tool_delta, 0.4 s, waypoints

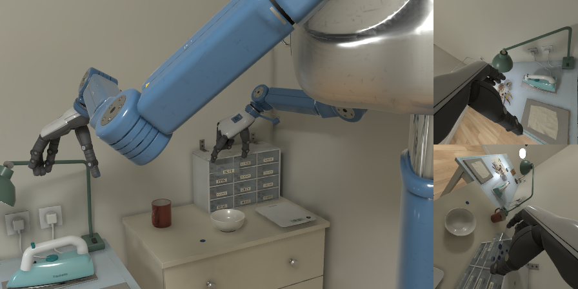R 40 544 1937, -17 94 30, -89 -1 -46, 83, tips 21 -5 177, 21 137 178, 9 61 104, -14 57 88, -31 57 80. L -426 418 1373, 0 100 0, 95 0 -30, 136, tips 21 15 175, 30 -148 177, 6 -149 178, -18 -150 173, -40 -147 146. Camera 805, 0 25 97, 100 2 0

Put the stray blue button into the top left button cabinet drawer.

R501500502500500501499t500501500i500501500m500500501r500500504l501500503 L501499501
